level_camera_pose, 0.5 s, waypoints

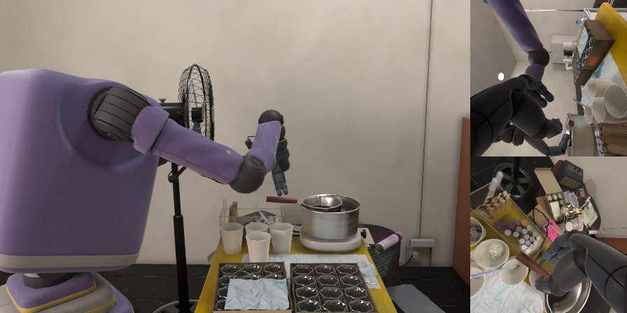R 125 361 1246, 16 80 -58, 15 56 81, 35, tips 16 15 105, 26 65 107, 7 65 107. L -47 325 1240, 81 58 -2, -28 42 86, 36, tips 17 -14 105, 26 -66 106, 7 -66 106. Camera 535, -1 20 98, 100 4 0
R531590562516580442515556581035t500500500i500500500m500500500 L488581560581558498472542586036t500500500i500500500m500500500

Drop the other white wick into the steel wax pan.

R531598558516580442514556582027t500505499i500496499m500497499
